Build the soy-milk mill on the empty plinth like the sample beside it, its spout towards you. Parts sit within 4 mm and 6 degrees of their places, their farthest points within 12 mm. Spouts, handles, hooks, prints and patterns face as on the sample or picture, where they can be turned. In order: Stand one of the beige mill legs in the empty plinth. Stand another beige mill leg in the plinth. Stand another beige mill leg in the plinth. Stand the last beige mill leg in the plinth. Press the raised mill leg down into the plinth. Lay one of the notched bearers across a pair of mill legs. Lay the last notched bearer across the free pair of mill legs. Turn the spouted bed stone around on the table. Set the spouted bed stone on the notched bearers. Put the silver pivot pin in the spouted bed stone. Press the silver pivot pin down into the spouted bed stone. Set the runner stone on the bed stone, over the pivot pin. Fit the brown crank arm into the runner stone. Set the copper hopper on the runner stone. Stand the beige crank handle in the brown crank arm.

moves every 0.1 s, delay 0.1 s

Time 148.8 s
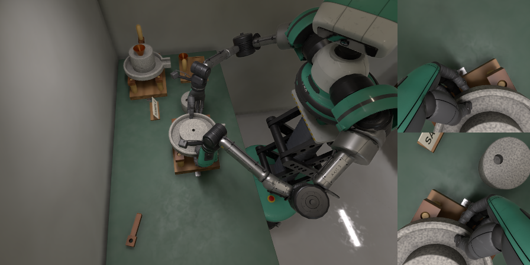C556 R493710414493567426489573567014t516538623i522567625m504566625r488565621l473564610e555674495 L499710369471569567491429570014t515460623i522431625m503431625r487433621l473435609e580669308

hold
R502501500501500500500t501524489i498481493m500487494r500494498 L502502501t502476489i498519494m501512495r501507498l500499500
Rt500508497i499493498m500495498r500498499 Lt500492497i499507499m500504499r500502499l500499500
Rt500499500i501500500m500501500r500501500l500501500 Lt500501500i500499500m500499500r500499500
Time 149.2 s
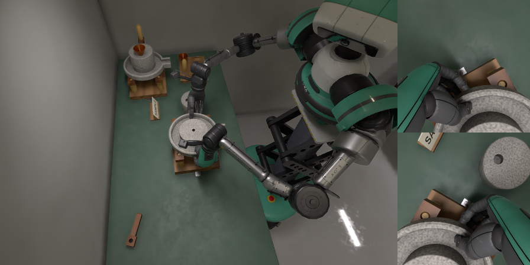C556 R493710414493567426489573567014t516538623i521567625m504566625r488565621l473564610e555674495 L499710369471569567491429570014t515460623i522431625m504431625r487433621l473435609e580669308

Rt500499500i501501500l500502500 L501501501t500501500i501499500m500498500r500498500l500499500
R501500501t500499500i500502500m500502500r500502500l500503500 Lt500501500i501498500m500498500r500498500l500498500
Rt500498500i500502500m500502500r500503500l500503500 Lt499502500i500498500m500498500r500497500l500497500
Rt499492500i500505500m500506500r500506500l500507500 Lt499508500i500494500m500495500r500494500l500493500
Rt499487501i500504500m500505500r500504500l500507500 Lt499515501i499495500m500496500r500496500l500493500
